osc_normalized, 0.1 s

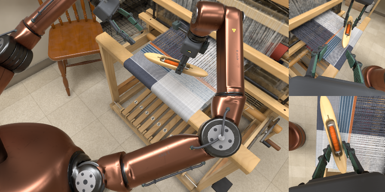R 625 -530 857, 16 10 -98, 91 -40 11, 43. L 750 -326 910, -18 -72 -67, -94 33 -11, 76. Camera 64 -396 1470, 55 2 -84, 5 -100 1

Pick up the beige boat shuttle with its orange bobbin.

[0.094, 0.102, 0.000, 0.011, 0.006, 0.025, 0.51, 0.000, 0.000, 0.000, 0.000, 0.000, 0.000, -0.10]
